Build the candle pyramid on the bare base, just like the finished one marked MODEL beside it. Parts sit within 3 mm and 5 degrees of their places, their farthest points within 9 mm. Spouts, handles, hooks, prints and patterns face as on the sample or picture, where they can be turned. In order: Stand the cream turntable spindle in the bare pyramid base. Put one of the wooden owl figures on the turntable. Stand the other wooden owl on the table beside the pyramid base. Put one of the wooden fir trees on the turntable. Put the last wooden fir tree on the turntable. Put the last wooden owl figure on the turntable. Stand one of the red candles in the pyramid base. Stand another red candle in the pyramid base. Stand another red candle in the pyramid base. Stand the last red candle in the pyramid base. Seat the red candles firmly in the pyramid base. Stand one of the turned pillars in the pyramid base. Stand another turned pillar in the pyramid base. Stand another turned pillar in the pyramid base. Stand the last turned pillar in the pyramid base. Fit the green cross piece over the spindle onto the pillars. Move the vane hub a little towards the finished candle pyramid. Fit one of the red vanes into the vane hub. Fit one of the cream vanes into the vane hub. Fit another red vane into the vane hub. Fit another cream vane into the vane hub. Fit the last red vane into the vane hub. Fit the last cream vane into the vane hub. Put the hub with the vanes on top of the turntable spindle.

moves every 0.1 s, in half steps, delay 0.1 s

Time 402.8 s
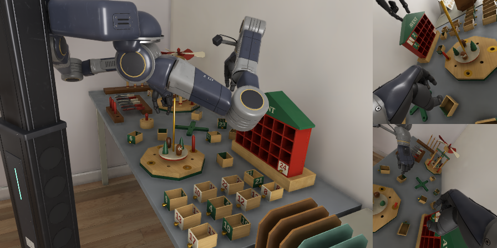C522 R542565513500600500482500598022t515521624i515573626m507543574r490540566l479539559e539558426 L476606555504600502407503536018t516476624i515431625m507457574r490460566l478461560e374567566

L428500573500486502500e439500483
L428500573498484502500e443500482
L428498573500484502500e449498482
L426498573500486502500e455496482
L426500575500486500500e459496483
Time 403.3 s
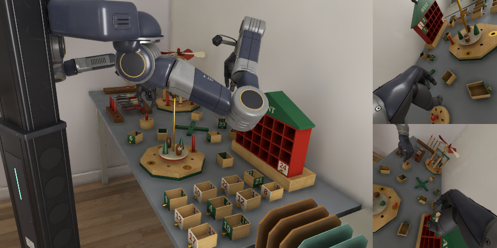C522 R542565513500600500482500598022t515521624i515573626m507543574r490540566l479539559e539558426 L456606575502600501403502522018t516476624i515431625m507457574r490460566l478461560e357568561

L428500573500486500500e465494485
L428498571500486502500e473494488
L428498573500486502500e477492490
L426500573498484502500e481490492
L428500573500484502500e484488497
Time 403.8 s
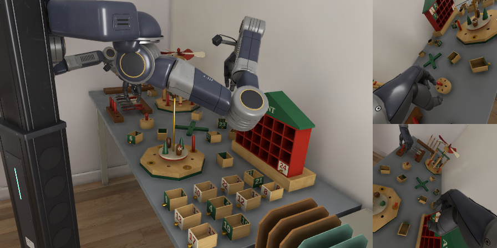C522 R542565513500600500482500598022t515521624i515573626m507543574r490540566l479539559e539558426 L436606595501600501400501509018t516476624i515431625m507457574r490460566l478461560e347566557

L428498573500486500500e490488499
L428498573500486500500e494486504
L428500573500486502500
L433510567500486502500
L441520560500488500500
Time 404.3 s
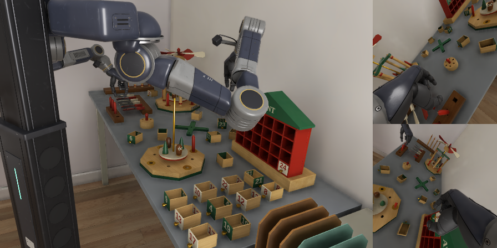C522 R542565513500600500482500598022t515521624i515573626m507543574r490540566l479539559e539558426 L416606616501600500400501495018t516476624i515431625m507457574r490460566l478461560e344563556

L461532535500492500500
L485536513
L496522502
L500506498
hold
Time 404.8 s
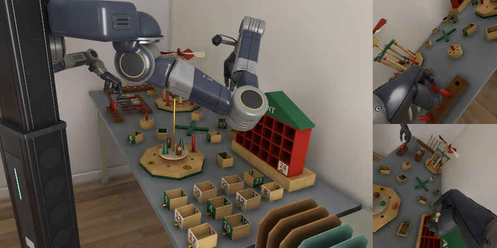C522 R542565513500600500482500598022t515521624i515573626m507543574r490540566l479539559e539558426 L407614625501600499401501489018t515476624i515431625m507457574r490460566l478461560e346565557

hold
hold
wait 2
L500498496
hold
hold
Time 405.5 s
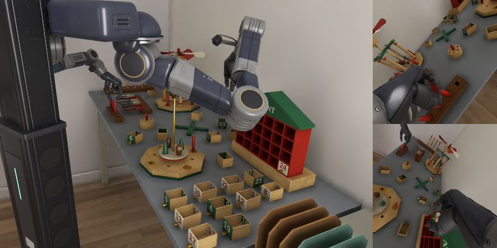C522 R542565513500600500482500598022t515521624i515573626m507543574r490540566l479539559e539558426 L407614625501600500401500489018t515476624i515431625m507457574r490460566l478461560e346565557

hold
L500514500500500502500i500502500e506498504
L502530500t500495499i501506499m500500499r500499499l500500499e508504503
L500536498t500498500i500503500m500500501r500500501l501500500e508510499
L500534498t500498500i500502500r500500501
L500528498t500495500i500505499m500500499r500500499l500500499
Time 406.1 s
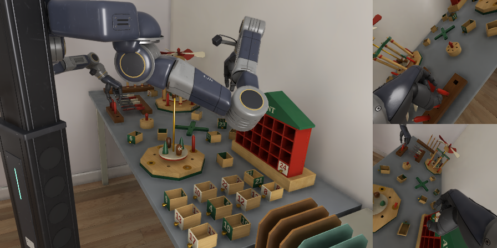C522 R542565513500600500482500598022t515521624i515573626m507543574r490540566l479539559e539558426 L407619625500600499401500489013t516473624i516435625m507457573r490460565l479461559e347566557

L500524498t500497500i500504500m500499500r499500500l499500500
L498514498t500497500i500504500l500500501
L498506498t500497501i500502501r500500501l500500501
Li500504500
L500498498t499497500i500505500
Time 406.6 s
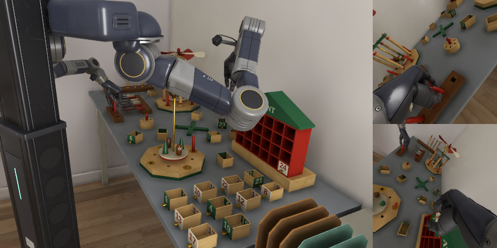C522 R542565513500600500482500598022t515521624i515573626m507543574r490540566l479539559e539558426 L407625625500600500401499489008t516470624i516439625m507456574r490460566l478461560e348568556

Lt499495500i500505500
Lt499497500
Lt501495499i501504499r500500499l501500499
Lt502491497i502508497m500500497r500500497l501500497
Lt502488496i502511495
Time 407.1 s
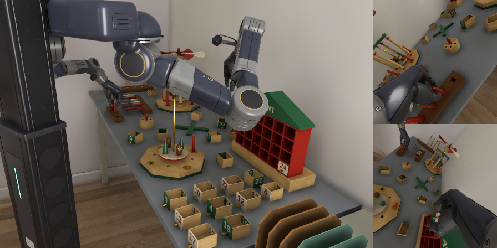C522 R542565513500600500482500598022t515521624i515573626m507543574r490540566l479539559e539558426 L407625625500600500401500489003t515467625i516442626m507456574r490460566l478461560e348568556

Lm500500497r500500497l501500497
L500496498t501486496i502515495m500500497r500500497l501500497
L500480498t502482494i503518493m500500497r500500497
L500464498t502481494i503519493m500500497r500500497l500500498
L498460498m500500497r500500497l500500498
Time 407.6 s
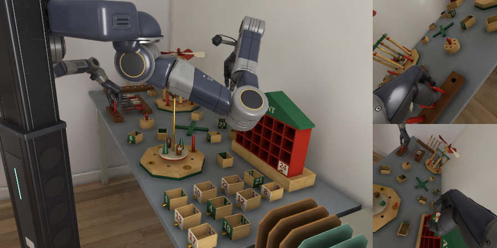C522 R542565513500600500482500598022t515521624i515573626m507543574r490540566l479539559e539558426 L407623625500600500401500489001t515466624i516443625m507456569r490460561l479461555e348568557

L498464498t503481493m500500497l500500498
L498478498m500500497r500499498l500499498
L500492498m500500497
hold
Lm500499498r499499499l500499499
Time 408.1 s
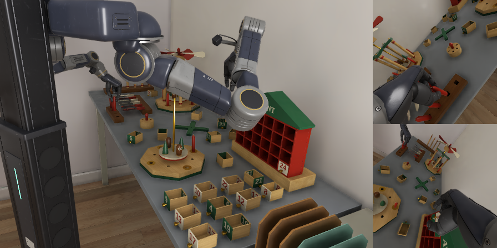C522 R542565513500600500482500598022t515521624i515573626m507543574r490540566l479539559e539558426 L407616625500600500401500489001t515465624i516443626m507456565r491460558l479460552e347565557

L500494496
L503472486502494500500e484490495
L508448477502488498500r500499499l500499499e471486488
L513424467502482498500e465484483
L517408457500478498500e463474485
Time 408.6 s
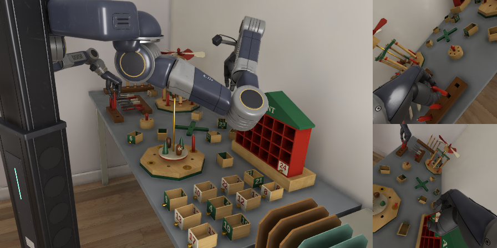C522 R542565513500600500482500598022t515521624i515573626m507543574r490540566l479539559e539558426 L408610623500600501401500484002t515465624i516443626m507455563r490459557l478459551e343564555

L518400455502476498500
L519402455502478498500
L524406450500480498500
L527414442500482498500e480460498
L535428431502488498500e486462501
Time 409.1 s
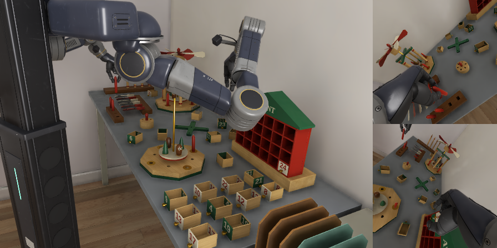C522 R542565513500600500482500598022t515521624i515573626m507543574r490540566l479539559e539558426 L414585611501600503407502464002t515465624i516443626m507455563r490458556l478458551e334556552

L544444421e496472506
L551462414500502498500e505482510
L555480410500508498500e509488513
L557488408500512500500e515488519
L557492406500514500500e526490526
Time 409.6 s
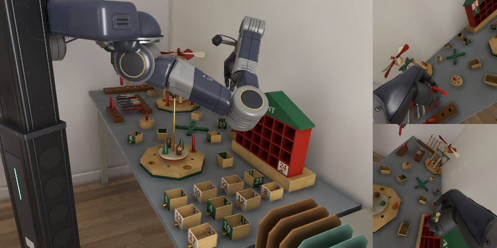C522 R542565513500600500482500598022t515521624i515573626m507543574r490540566l479539559e539558426 L427571589502600504408504462002t515465624i516443626m507455563r490458556l478458551e333549553

L557492406500514498500e530488528
L555492408500512498500e538484533
L555492408502512498500e547480538
L557492406502514498500e559478543
L557492408500514500500e571474546
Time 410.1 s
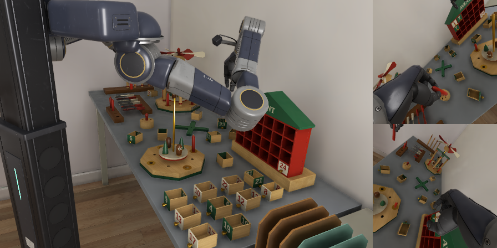C522 R542565513500600500482500598022t515521624i515573626m507543574r490540566l479539559e539558426 L443569564503600505404505473002t515465624i516443626m507455563r490458556l478458551e342544562

L555494408500512500500e583472545
L555494406500512498500e589472541
L555492406500514498500e600468536
L555490408500514498500
L555492408500512498500
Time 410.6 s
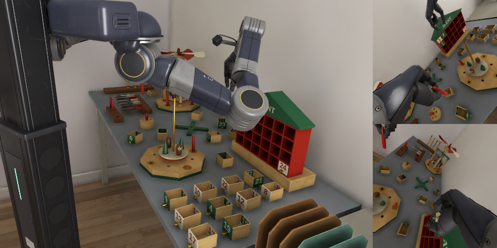C522 R542565513500600500482500598022t515521624i515573626m507543574r490540566l479539559e539558426 L459568538504600506401505486002t515465624i516443626m507455563r490458556l478458551e365535573

L557492408500512498500
L555492408502512498500e627470494
L555492406502512498500e624466481
L555494406500514498500e614474473
L555494408500514498500e609482462
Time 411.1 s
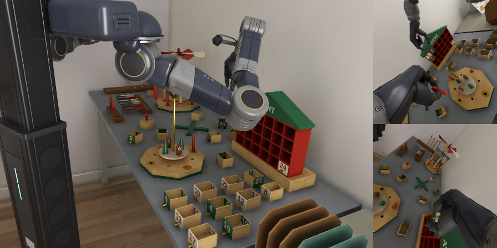C522 R542565513500600500482500598022t515521624i515573626m507543574r490540566l479539559e539558426 L475566513506600507400506498002t515465624i516443626m507455563r490458556l478458551e400527573

L555500410500512498500e604488454
L555520416500512498500e592506453
L552544428500510498500e576518456
L544570451500506498500
L536590471498504498500
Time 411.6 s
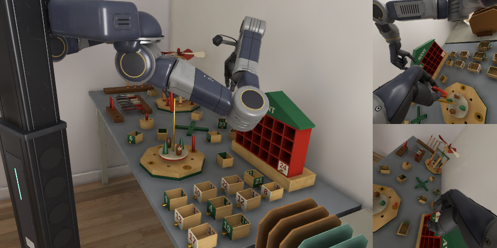C522 R542565513500600500482500598022t515521624i515573626m507543574r490540566l479539559e539558426 L491570490507600506401507509002t515465624i516443626m507455563r490458556l478458551e427525561

Re500500500 L527600486e519560487
L523604494498500498500e511560489
L522606498t504482494r500499500e507562488
L522604496498500498500e505564486
L522602496e503562484
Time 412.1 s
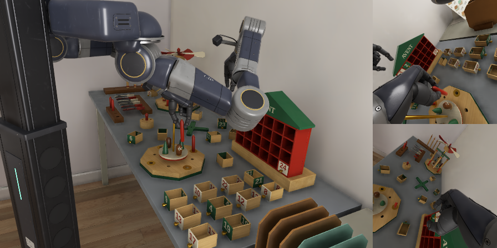C522 R542565513500600500482500598022t515521624i515573626m507543574r490540566l479539559e539558426 L500597485508600505401507510002t515465624i516443626m507455563r490458556l478458551e434540556

L520596498498498498500e504558480
L514576497e501544484
L510552499500500498500
L504524500
L498508500
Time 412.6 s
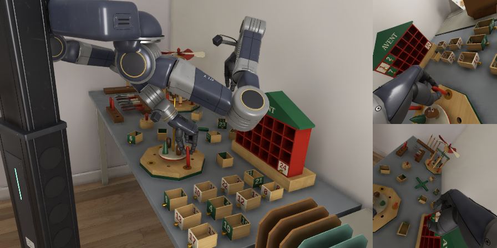C522 R542565513500600500482500598022t515521624i515573626m507543574r490540566l479539559e539558426 L506620485509599504401509510002t516466625i516443626m507455563r490457556l478458551e435554551

hold
hold
L496502502498500500500t500481493
hold
L496504502
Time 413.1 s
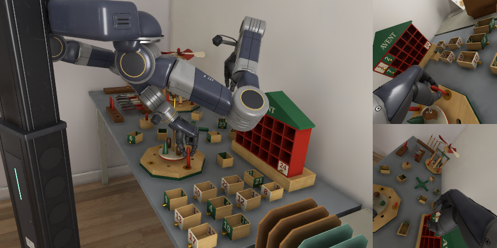C522 R542565513500600500482500598022t515521624i515573626m507543574r490540566l479539559e539558426 L506621484509599504401509510002t518466625i516443626m507455563r490457556l478458551e435555551

L496506502
L496510500
L498512500
hold
L496504502
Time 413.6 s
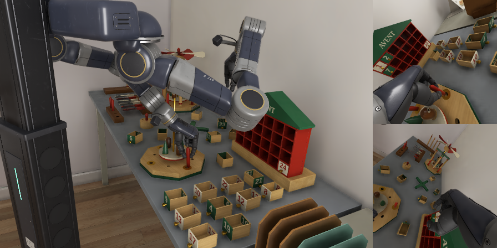C522 R542565513500600500482500598022t515521624i515573626m507543574r490540566l479539559e539558426 L506622484509599503401509510002t517465624i516443626m507455563r490457556l478458551e434556551

hold
L496502502500498502500
hold
L496502500500500500500
Lt500482494i504519492
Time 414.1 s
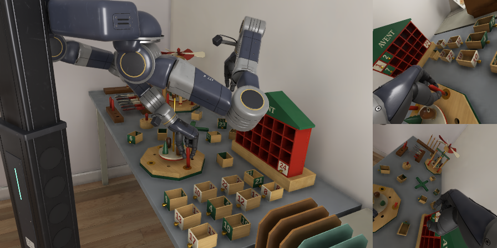C522 R542565513500600500482500598022t515521624i515573626m507543574r490540566l479539559e539558426 L506623485509600503401509509002t517465624i516443626m507455563r490457556l478458551e434556551

hold
L498504502t500479492i502523489
L498510502t506472488i499528484
L496516502t511473488i499528484
L496524506t514472487
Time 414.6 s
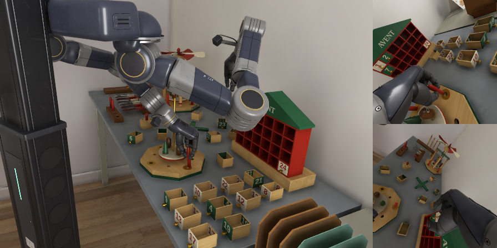C522 R542565513500600500482500598022t515521624i515573626m507543574r490540566l479539559e539558426 L506623484510600503401509510000t508463623i520446625m507454563r490457556l478458551e434557551

L495532510t516471487i504528485
L497536512t510470487e498510498
L499524508i504520489
L496506500
L494500498t505499502i499495503m499502512r500502510l501503509
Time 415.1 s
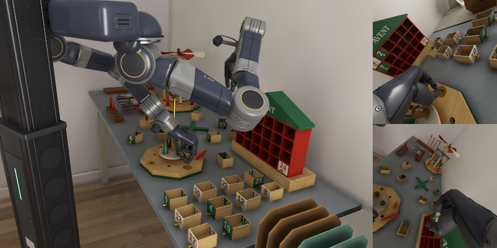C522 R542565513500600500482500598022t515521624i515573626m507543574r490540566l479539559e539558427 L506629485509600503401509510000t510459622i518453622m507455563r490457556l478458551e433559550

Li499496503
Lt504498502
Lt504489497i501508497m500500501r500500501l500500501
Lt504484494i503514494m500500497r500500497l501500497
Lt503494498i501505498
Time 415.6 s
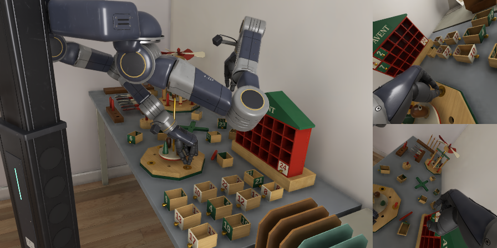C522 R542565513500600500482500598022t515521624i515573626m507543574r490540566l479539559e539558426 L505630485509600503401509510000t513459625i517449625m506457574r490459566l479461559e433560550

Lt502496498i500503499m500500497r500500497
Lm500500497r500500497l500500498
Li500503499m500500497l500499498
Lr500499498
Lt502496499
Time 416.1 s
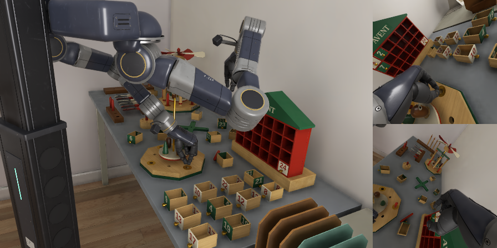C522 R542565513500600500482500598022t515521624i515573626m507543574r490540566l479539559e539558426 L505630485509600503401509510000t513459624i517449625m506457569r490460561l479461555e433559550

R504496494500504500500 L498486500t502498499i500501499r500499500
R517490485500514500500 L498460500t502505500i499493501m500500502r500500502l500500502
R532482474500522500500 L498434500t502514500i499485501m500500505r500502503e505462512
R543478467500528500500 L498412498t502516500i499483500m500500506r500502504e509448513
R549476464500534498500 L496400500t500512500i499488500m500500503l500500502e507440515
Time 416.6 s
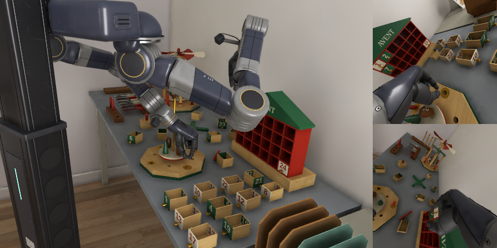C522 R546563510499600500491500600022t515521624i515573626m507543574r490540566l479539559e539557424 L505622485509600503401509509000t514464624i516443626m506457570r491459562l479460556e434555552

R549476462500536498500 L498398502t500505500i499494500m500500502e505440512
R549474464500534500500 L505400508500502500500r500499501l500500502e501442512
R551474464500534500500 L516406521502504502500r500499501e497438514
R551476462500534498500 L531422541502506504500
R549476462498534498500 L548446560502510504500r499500501l500501501
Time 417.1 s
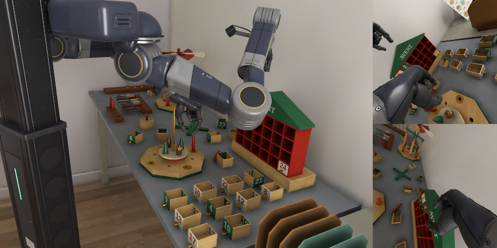C522 R561557500500600500524500597022t515521624i515573626m507543574r490540566l479539559e538553417 L507595487509600504401508511017t515475624i515431626m506457575r491460565l479460558e434539555

R549476464498534500500 L559470573502512504500t500499500
R549476466500534500500e499476484 L562488577504512504500e494494506
R541480469500528500500e499478486 L562498579504512502500e502500498
R528484476500520498500e501484492 L562502577504514502500e507510490
R515490485500512498500 L558516575504514502500e517518485
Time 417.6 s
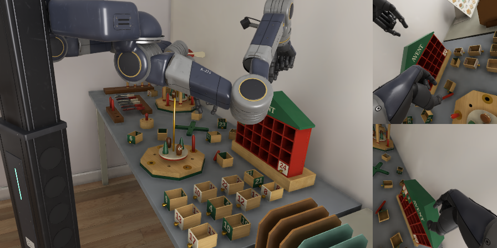C522 R575551490500600500552500585022t515521624i515573626m507543574r490540566l479539559e538548412 L523587507505600505402504521016t515475624i515431626m506457575r490460566l478461559e432534558

L555534568504512502500e520528479
L542558555504508502500
R496498500500500500500 L525582536504506500500
R496498500 L513594517
L502598506
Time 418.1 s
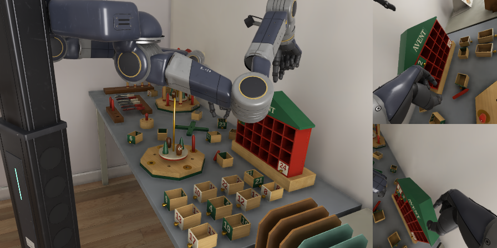C522 R577550489500600500557500582022t515521624i515573626m507543574r490540566l479539559e538546411 L537600523502600508405500531016t515475624i515431626m506457575r490460566l478461559e437543553

L496598502e504550480
L496596498e506542476
L498582498
L496560500
L496536500
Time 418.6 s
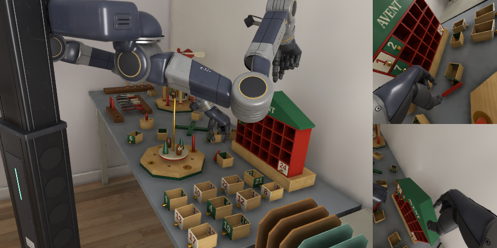C522 R577550489500600500557500582022t515521624i515573626m507543574r490540566l479539559e538546411 L537626524503600508405500531016t515475624i515431626m506457575r490460566l478461559e438556547

hold
hold
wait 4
R496498500 L496498500
hold
L496498500
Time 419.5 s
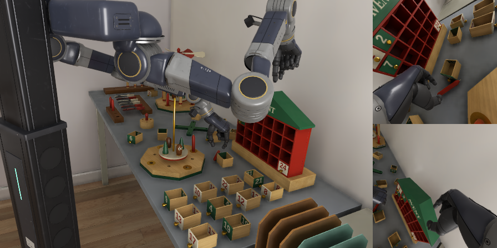C522 R577550489500600500557500582022t515521624i515573626m507543574r490540566l479539559e538546411 L537631524503600508405500531016t515475624i515431626m506457575r490460566l478461559e438559545

R496498500
hold
L496500500
L496516500
L498532502
R496498500 L498536500
L498530502t500497501i500504500
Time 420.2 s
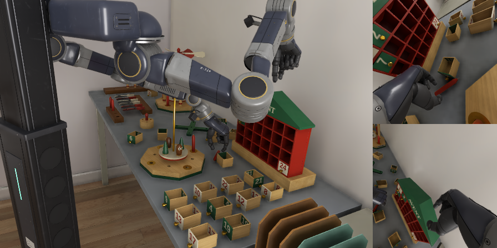C522 R577550489500600500557500582022t515521624i515573626m507543574r490540566l479539559e538546411 L537636525503600508405500531016t515475624i515431626m506457575r490460566l478461559e438561544

L498518500500500500500i500505500
L498506502t500496500i500505500
L496502502t500494500i500505500
Li500506500
Lt500495500i500507500
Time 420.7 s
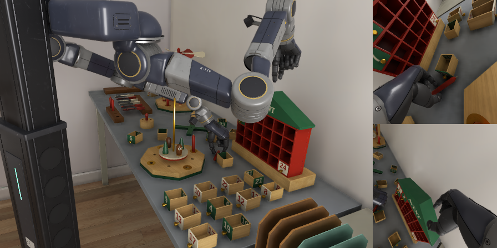C522 R577550489500600500557500582022t515521624i515573626m507543574r490540566l479539559e538546411 L538639525503600508405501531008t515469625i515435626m506457575r490460566l478461559e439564541

Lt500495500i501508500
Lt500495500i501509499
Lt500495500i502510499
Lt500497499i501508498
Lt501492497i502511496m500500498r500499498l501500499
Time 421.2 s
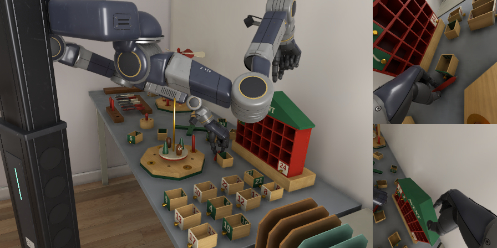C522 R577550489500600500557500582022t515521624i515573626m507543574r490540566l479539559e538546411 L538639525503600508405501531001t515465625i515440627m506457575r490460566l478461559e438564541

Lt501488495i502515494m500500497r500500497l501500497
Lt501486495m500500497
Lt501490497i502511497r500500498
L492506499500498502500t500497499i500504499m500500501r500500501l500500501
L492504499t500501500i500499500m500500502
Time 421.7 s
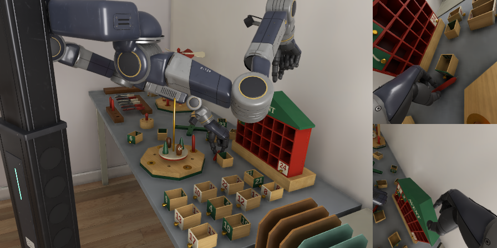C522 R577550489500600500557500582022t515521624i515573626m507543574r490540566l479539559e538546411 L538639525503600508405501531001t515465625i516442626m506457572r490460563l479461557e438564541

L492488499502500504500t500502500i500497500l500500502
L492470497t500503500i500496500
L496458496500500500500t500504500i499496500
L496464496t500509500i499491499r500500501e499476514
L496478498t500506500l500500501
